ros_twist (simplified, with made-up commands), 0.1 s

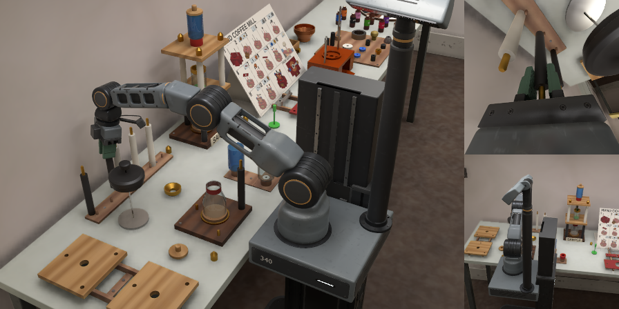R 127 -628 1014, 15 -9 -98, 49 87 0, 21. Base. Camera 1181 471 2006, -70 -43 -57, -51 86 -3

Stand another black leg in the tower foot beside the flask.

twist: {linear: {x: -0.120, y: 0.185, z: 0.083}, angular: {x: -0.01, y: 0.00, z: -0.21}}
gripper: {position: 0.000}
cmd_vel: {linear: {x: 0.000, y: 0.000}, angular: {z: 0.00}}
